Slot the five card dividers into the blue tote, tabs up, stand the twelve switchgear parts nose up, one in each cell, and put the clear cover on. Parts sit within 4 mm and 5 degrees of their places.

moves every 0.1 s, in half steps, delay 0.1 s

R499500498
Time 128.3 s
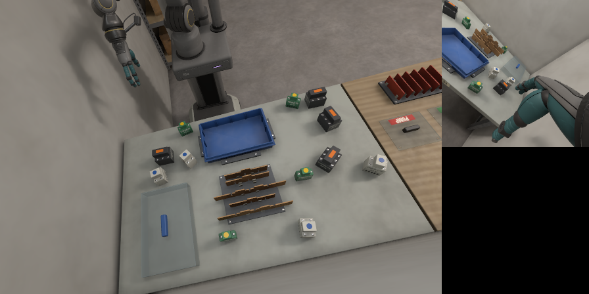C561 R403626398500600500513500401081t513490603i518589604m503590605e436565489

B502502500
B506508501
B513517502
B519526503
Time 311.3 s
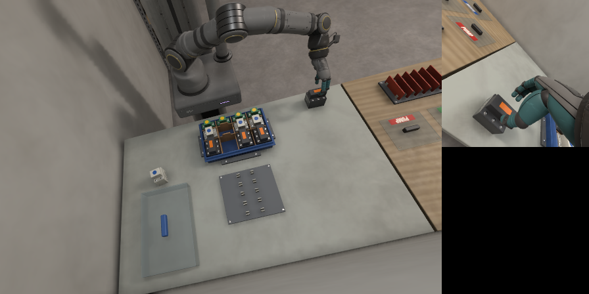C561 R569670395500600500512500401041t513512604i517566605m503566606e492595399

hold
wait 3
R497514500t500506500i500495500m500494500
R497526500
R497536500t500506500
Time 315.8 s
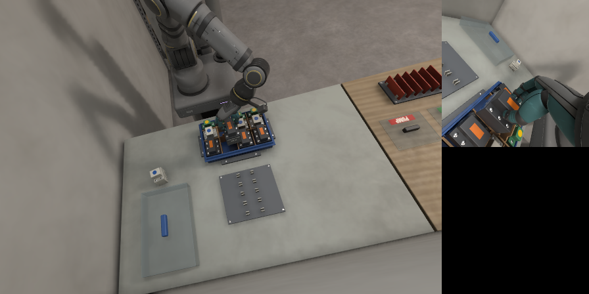C561 R480655350500600500402500478023t513521604i518556605m503557606e451569399

hold
R496504498
hold
hold
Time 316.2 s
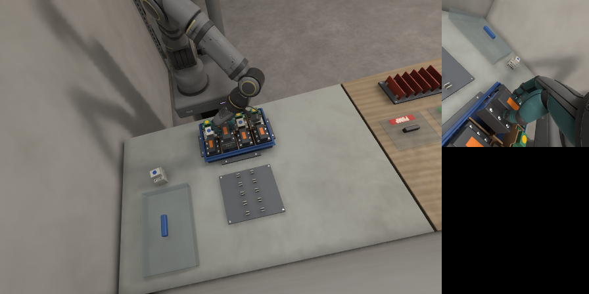C561 R477659348500600500402500482023t513521604i518556605m503557606e451570397

hold
hold
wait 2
R498510501502500503500
R498526504505498504500
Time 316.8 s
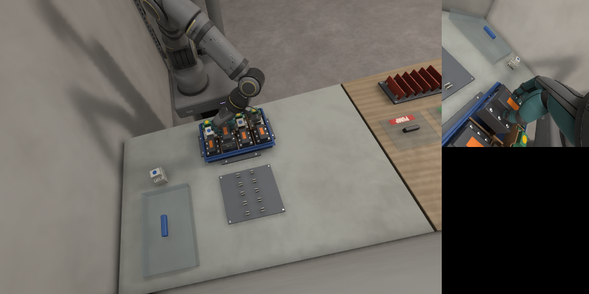C561 R477659348500600500402500482023t513521604i518556605m503557606e451570397

R498546504
R498558501
R500560500t500518494m501492496
R499554498
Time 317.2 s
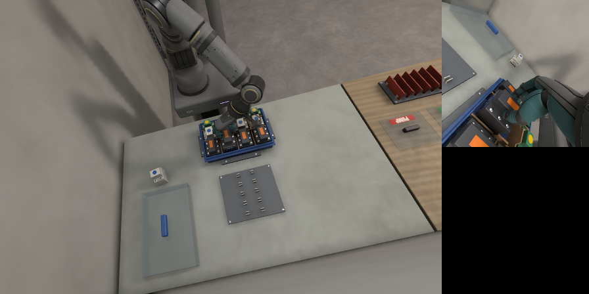C561 R477669349498600502402499481023t513521604i518556605m503557606e453573390

R499544498500500500500
R499534498
R499520498
hold
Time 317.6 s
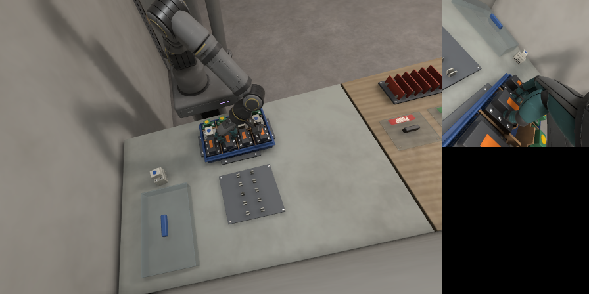C561 R477675349498600502402498481023t512521604i518556605m504557605e454576387

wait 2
Rt500509498i499494499m500496499
Rt500500501i500499500m500499500
Rt500499500i500501500m500501500
R500494500t500499500i500502500m500502500
R500476500t500499499i500502499m500502499
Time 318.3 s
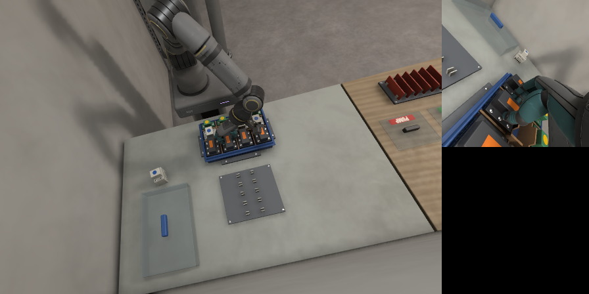C561 R477676349498600502402499481026t512519605i518558605m504558606e454576386

R499452498t500498500i500503500m500503500
R497422500t500493500i500507500m500507500
R497400500
R498400501
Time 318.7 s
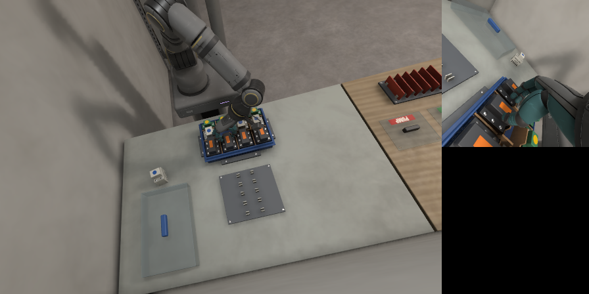C561 R477667349498600502402499481035t512515605i518563605m503563605e453573390

R498414501t501498500
R500446500
hold
hold
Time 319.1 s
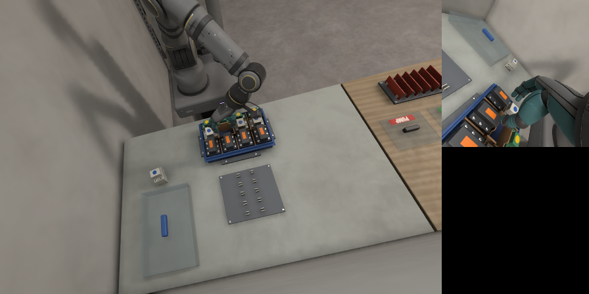C561 R477654349498600502402499481041t513512604i518566605m503566605e450569399

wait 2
R498500497
R493502490500498497500
R485506476500496493500
R473510460499492488500
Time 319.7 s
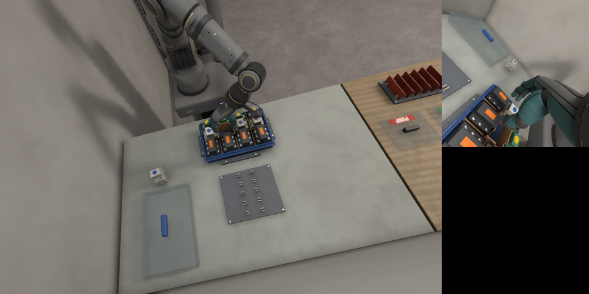C561 R477654348498600502402499481041t513512604i518566605m503566605e450569399

R459514441497488482500
R442516424495482479500
R423514408491476477500
R401508399486470478500
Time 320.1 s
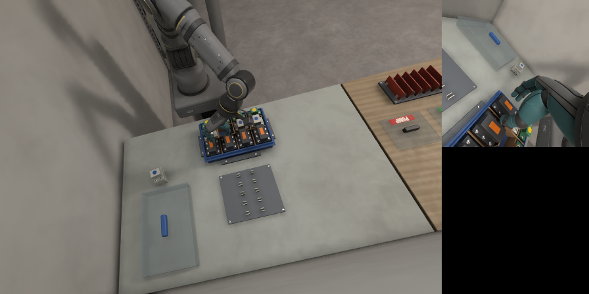C561 R472656340507600501403507475041t513512604i518566605m503566605e447568399

R379502395479464481500
R356492397472458486500
R332478405465452493500
R311464420461450504500
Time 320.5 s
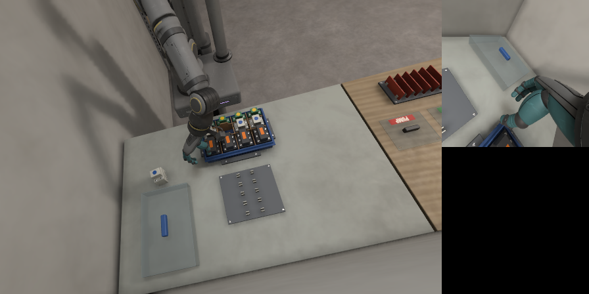C561 R454657322519598494411515456041t513512604i518566605m503566605e442567402

R293454443457448516500
R276450468457448529500
R265456500459446542500
R266462532463446551500
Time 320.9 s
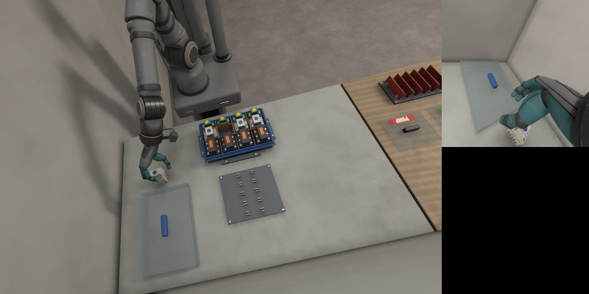C561 R421650310518596478428498430041t513512604i518566605m503566605e437566407

R296470557472444557500
R376478551480434551500
R476492522494426539500
R552510500506422525500
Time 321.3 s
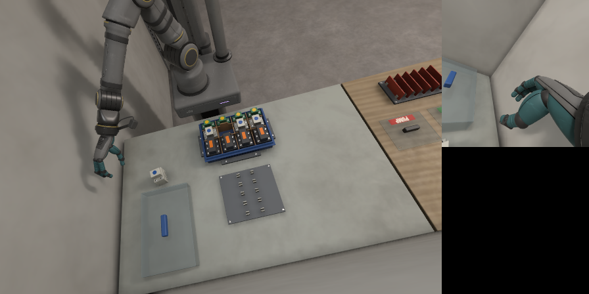C561 R386645316499593464460466414041t513512604i518566605m503566605e431566409

R585522495516426515500
R587530504521432509500
R577530514525440507500
R561528520525450507500
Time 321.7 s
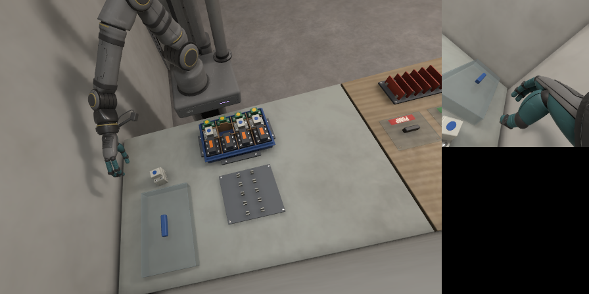C561 R396648317502595469505469405041t513512604i518566605m503566605e429567407

R546526523524460505500
R534522522518470504500
R522516516514478502500
R511508509
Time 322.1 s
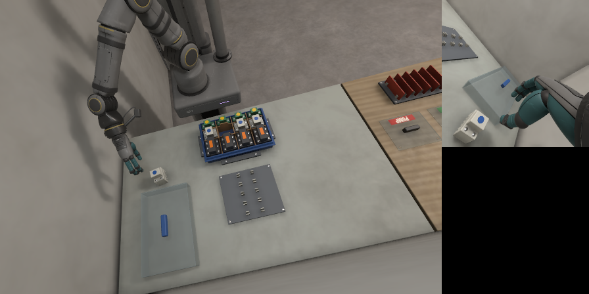C561 R405652321505598483530482406041t513512604i518566605m503566605e429567406

hold
hold
R500500500
hold
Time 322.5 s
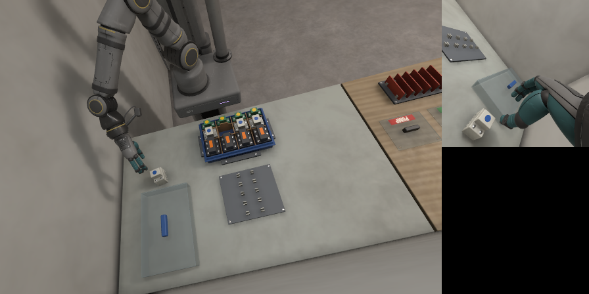C561 R407653322505599487535486408041t513512604i518566605m503566605e429567405

hold
R500520500501500502500
R502540499e494508478
R502564499
R500574497
R499574498
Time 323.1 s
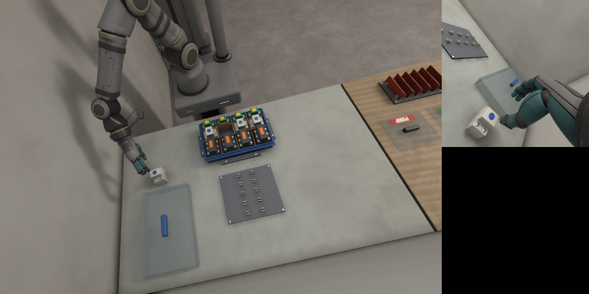C561 R407659322505599487535486407041t513512604i518566605m503566605e428568402

R500564500
R501542502
R500522500
hold
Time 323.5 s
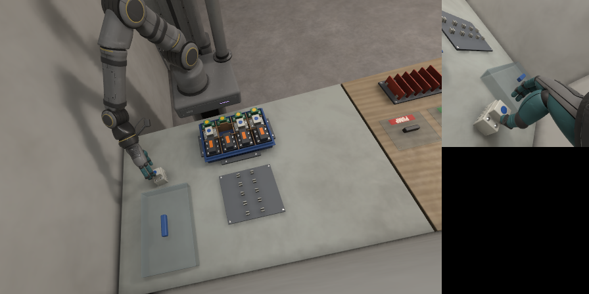C561 R407670322505599487535486407041t513512604i518566605m503566605e424572397

hold
hold
R499512498t500504500i500497500m500497500
R500526497t500506500i500495500m500495500
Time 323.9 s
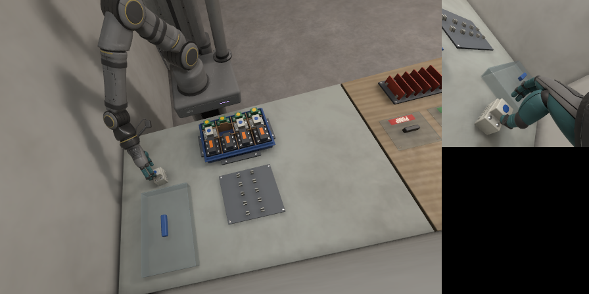C561 R407671322505599487535486407041t513512604i518566605m503566605e423572396

R500536497i500495500m500495500
R500534497t500505500i500495500m500495500
R500524500t500504500i500495500m500494500
Rt500504500i500495500m500495500
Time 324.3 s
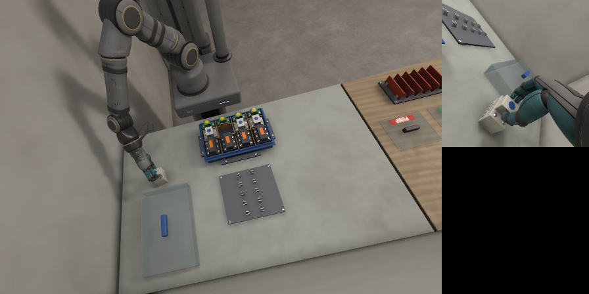C561 R407676322505599487535486407029t513518605i518560605m504560606e421574394

Rt500504500i500495500m500494500
Rt500504499i500498499m500499499
Rt501511497i500494498m500497498
Rt501518495i499490497m500495498
Rt501518495i499488497m500494498
R499496498t501518495i499487497m500493498
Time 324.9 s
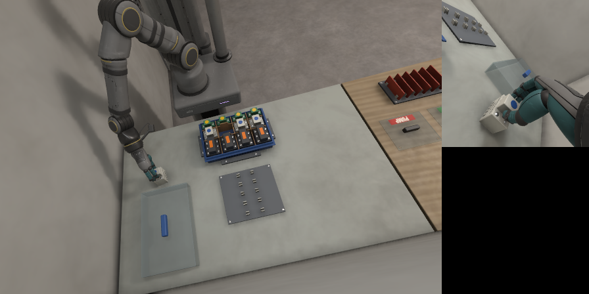C561 R407677322505599487535486407024t513521604i518557605m503558605e420574393

R499482498m500492498
R499460498
R502426499i500488496
R507400502500498500500
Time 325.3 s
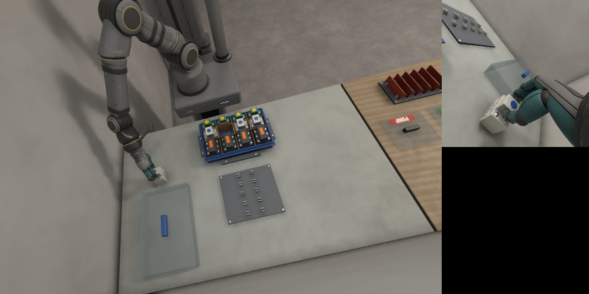C561 R407675322505599487535486407023t513521604i517556605m503557605e421573394

R522392514500488500500
R540404525500476500500
R560436538500464500500
R570468545500456500500
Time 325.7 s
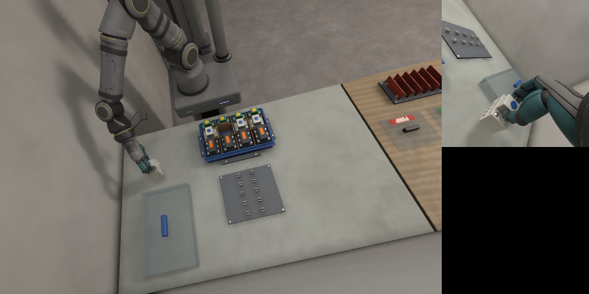C561 R410658324505599487541486410023t513521604i517556605m503556606e429568403

R578488550500452500500
R581496550502452499500
R582498549502452499500
R581498550502452499500
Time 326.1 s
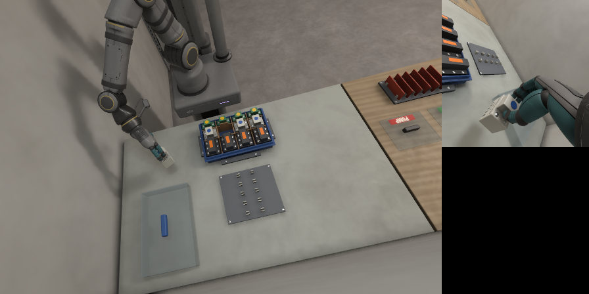C561 R422654332508599489562486423023t513521604i517556605m503556606e433566409

R581498550500450500500
R581498550500450500500
R581498550502450499500
R581496550502452499500
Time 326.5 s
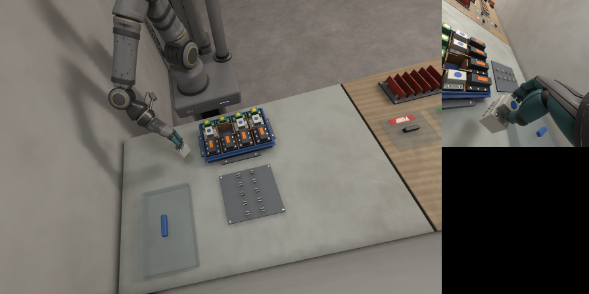C561 R436654341511599492582487444023t513521604i517556605m503556606e437565413

R581496550502452499500
R581496550500452500500
R581498550502452499500
R581498550502452499500
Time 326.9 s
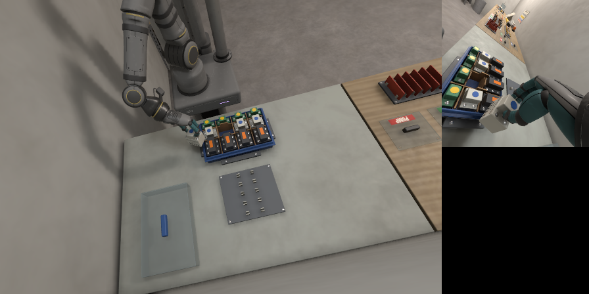C561 R450654349512599495594487469023t513521604i517556605m503556606e440564416

R581498550502452499500
R580496548499452498500
R578502550499452498500
R572510544500456500500
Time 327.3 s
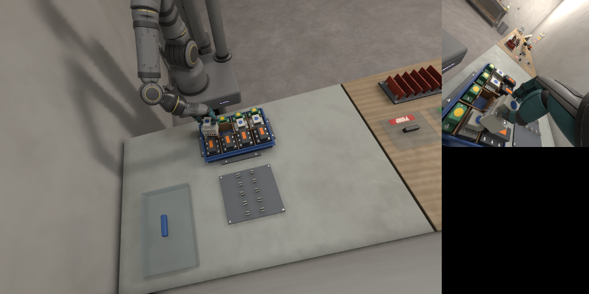C561 R464654358513599499599487496023t513521604i517556605m503556606e442564418

R552526531502468499500
R530538518502482499500
R512534506
hold
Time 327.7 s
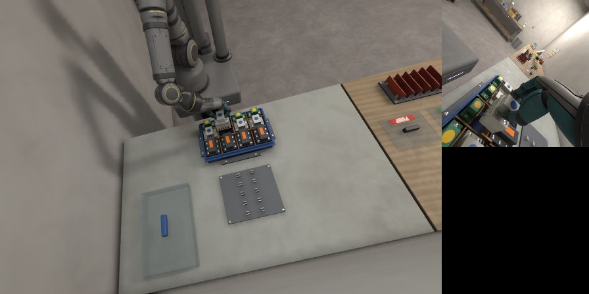C561 R474657365513599502598486516023t513521604i517556605m503556606e442564416

hold
hold
hold
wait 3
R499514498498498501500
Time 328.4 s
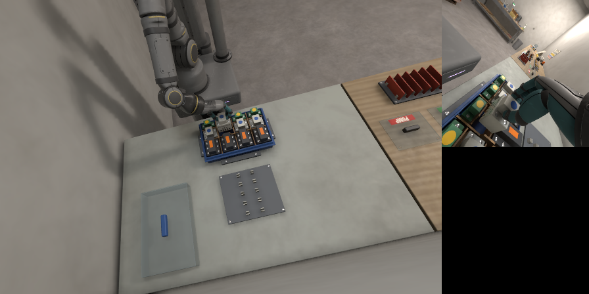C561 R474660365514599502598486517023t513521604i517556605m503556606e442564414

R499530498496496501500
R499550498
R499560498
R499560498
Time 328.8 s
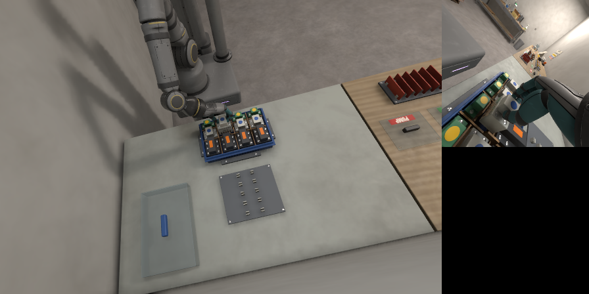C561 R474665365513599501597487519023t513521604i517556605m503556606e441565411

R499554498
R499544498
R498534501
R498520501
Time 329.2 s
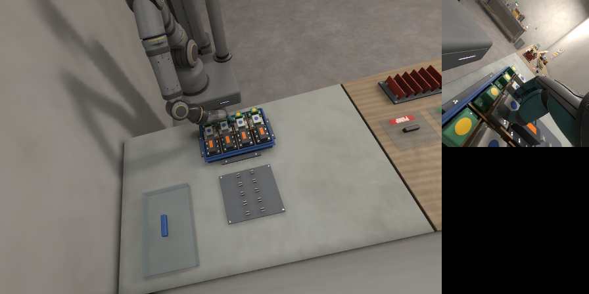C561 R474674365513599501597487519023t513521604i517556605m503556606e439567402

hold
R499502498
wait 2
Rt500514496i500491498m501495498
R499500498t500505499i500497499m500498499
R499498498t500499500i500501500m500501500
R499494498t500499500i500501500
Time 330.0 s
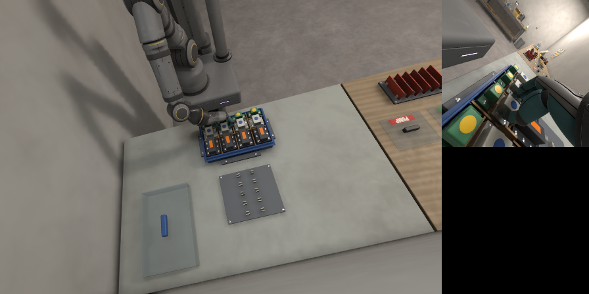C561 R474676365513599501597487519024t513520604i518557605m503557606e438568399

R500476500t500498500i500502500m500502500
R498458497t500498500i500502500m500502500
R487444479500510500500t500495500i500505500m500506500
R474444457501522502500t500490500i500510500m500511500
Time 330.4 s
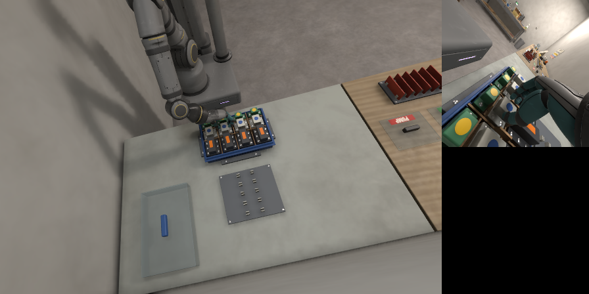C561 R474671364513599500597487518031t513517605i518560605m503560606e439566404

R462460434501534502500t500486500i500515500m500515500
R452478421501540504500t500483500i500518500m500517500
R448494412501544504500t500483500i500518500m500518500
R447500410501544504500t500486499i500514499m500515499
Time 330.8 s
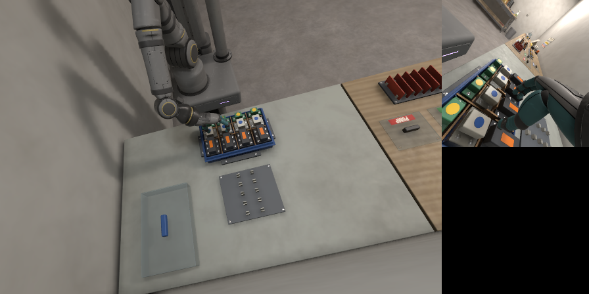C561 R468666354512599499599488500063t513502605i518577606m503577606e439566406

R446502408500546503500
R444502410500546503500t500496499
R445500411501546504500
R447500410501546504500
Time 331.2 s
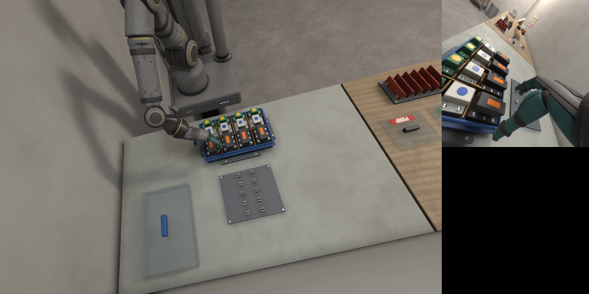C561 R459666339509600496596490474081t513491604i518588605m503589605e436568401

R447500410501546504500
R447502410501546504500
R447502410502546503500
R447500410502546503500
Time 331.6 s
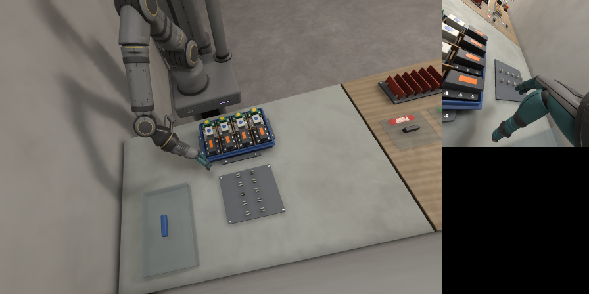C561 R450666323506600496586493449081t512490604i518588605m503589605e433570395

R447500410502546503500
R447500410501546502500
R447502410501546502500
R447502410501544502500
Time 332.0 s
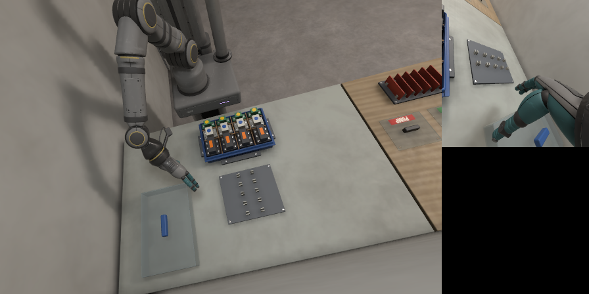C561 R441666308503600497570495428081t512490603i518588605m503589605e432574389

R447500410502544503500
R447500410502546503500
R447500410502546503500
R448502412502546503500
